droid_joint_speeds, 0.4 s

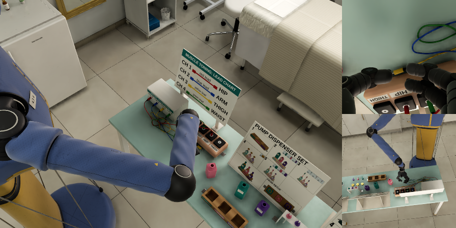R joints 75 36 -105 95 -54 -26 56, 802 -164 883, 28 6 -96, 4 100 7, 21, tips 0 -22 158, 15 21 160, -15 21 160. Torso joints 931. Base. Camera 344 -920 2337, 24 55 -80, 92 -39 0

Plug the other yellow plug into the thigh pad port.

[0.11, -0.31, -0.18, -0.33, -0.38, 0.37, -0.69, 0.86, 0.000, 0.000, 0.000, 0.000, 0.000, 0.000, 0.000, 0.000, 0.000, 0.001, 0.000, 0.000, 0.000]
